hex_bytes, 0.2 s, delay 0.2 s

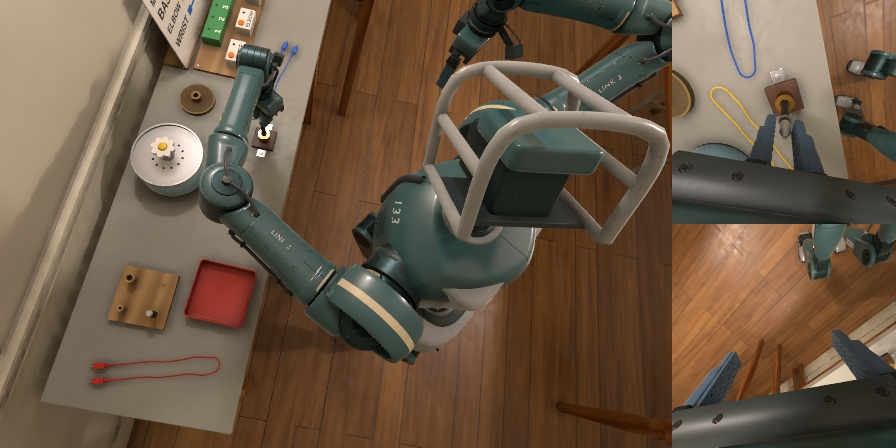R 357 727 594, 0 100 0, -65 0 -76, 110. L -80 909 542, 0 100 0, 75 0 -66, 20. Base. Camera 1026, 11 95 29, 99 -12 0

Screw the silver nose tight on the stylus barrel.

8008008008008008000008008008008048002B7D0C800800800
